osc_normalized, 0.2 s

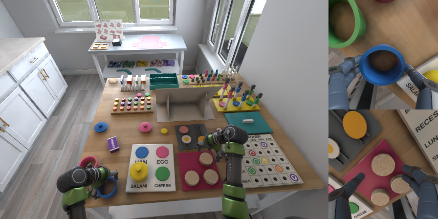R 511 -258 943, 0 0 -100, -56 -83 0, 82, tips 0 -50 146, 12 49 147, -12 49 147. L 385 262 905, 1 0 -100, 68 -73 0, 87, tips 0 52 145, 12 -51 146, -12 -52 146. Base. Camera 114 -4 1691, 70 -3 -71, -5 -100 0

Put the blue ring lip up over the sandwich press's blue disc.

[0.000, 0.000, 0.000, 0.000, 0.000, 0.000, -0.31, 0.000, 0.000, 0.000, 0.000, 0.000, 0.000, 0.000, 0.000, 0.000, -0.001, 0.000, 0.056, 0.000, 0.000, 0.000, -0.14, 0.000, 0.007, 0.000, 0.000, -0.009, 0.006, 0.000, 0.000, 0.000, 0.000, 0.000, 0.000]
